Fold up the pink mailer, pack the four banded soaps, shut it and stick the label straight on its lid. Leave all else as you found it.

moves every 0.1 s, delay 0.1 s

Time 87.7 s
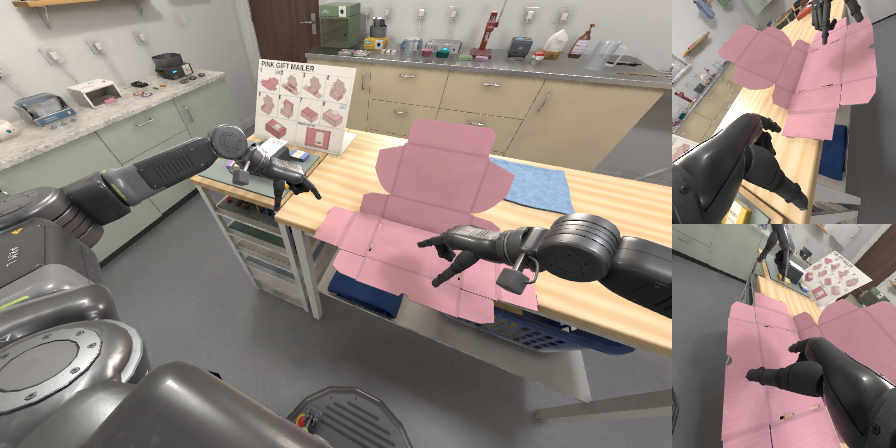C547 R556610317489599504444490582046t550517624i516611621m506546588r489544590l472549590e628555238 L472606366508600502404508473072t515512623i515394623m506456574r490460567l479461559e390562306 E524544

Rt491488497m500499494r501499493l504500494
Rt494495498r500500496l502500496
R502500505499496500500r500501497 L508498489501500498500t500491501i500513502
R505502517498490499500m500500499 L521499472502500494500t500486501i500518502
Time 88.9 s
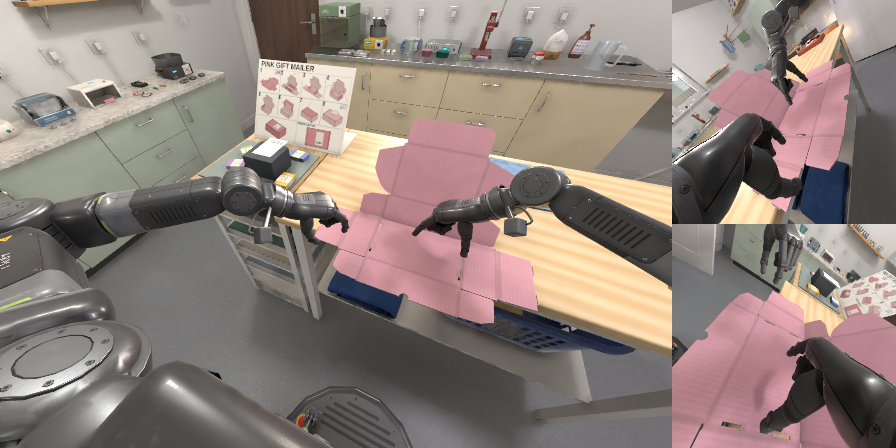C547 R560615338494600493415499552072t515488623i516606623m506543574r490540566l479539560e614562259 L497606336529595508408530475036t515490624i515422625m506456574r490460566l479461559e387563302 E524544

R502524503 L538507453503500490500t500498500i499500500m500501500r500499500l500499500
R502513499 L537518457503498490500t499500500i500497500m500500501
R502508498500500500500 L535533465503496491500t499501500i499492501m500500502r500500501l500500501
Rt499502501 L532543474502494492500
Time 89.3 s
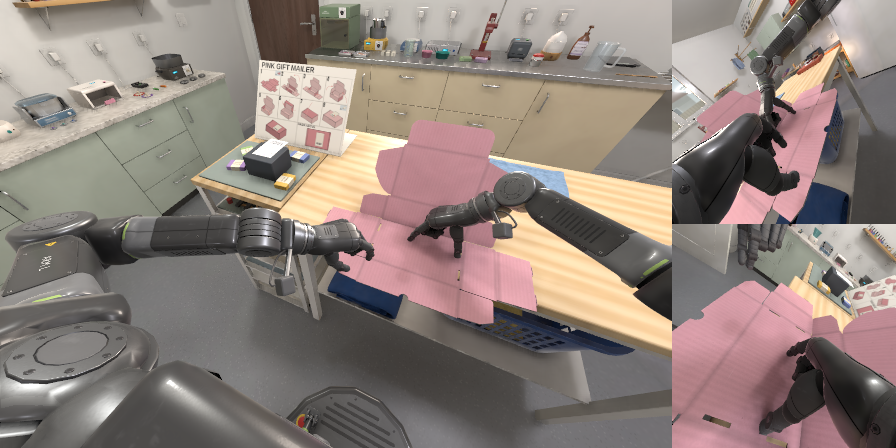C547 R561623341496600493411500546073t515486622i516606623m506543574r490540566l479539560e609566264 L511610318541591511413543477028t515484624i515426625m506457574r490460566l479461559e392575305 E524544

L524539484502494495500
L513523492
Rt499503501 L505506498501499499500
Ri499499500
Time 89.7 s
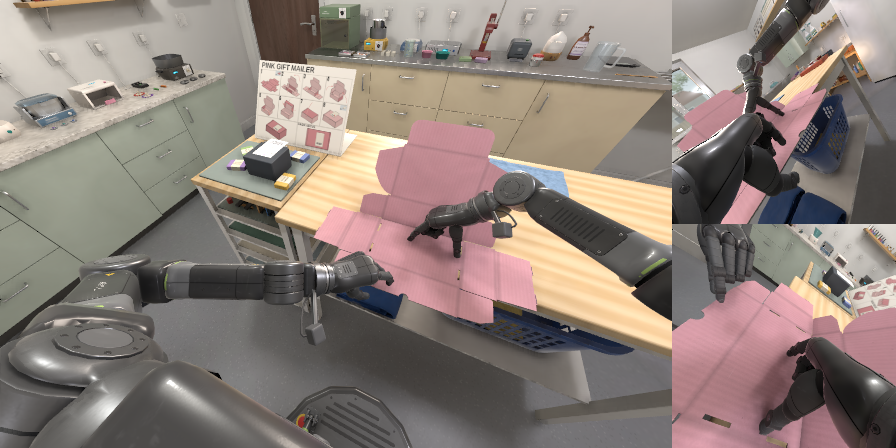C547 R561623342496600492411500546073t516486623i516606623m506543574r490540566l479539560e609566264 L521623311547587515418549472029t515484624i515423625m506456575r490460566l478461559e400595300 E524544

hold
Rt499503501i499498501 L500500501500499500500
Ri499496501 L503500505501493500500e505508499
Ri500495502 L505500510500486500500e512520494
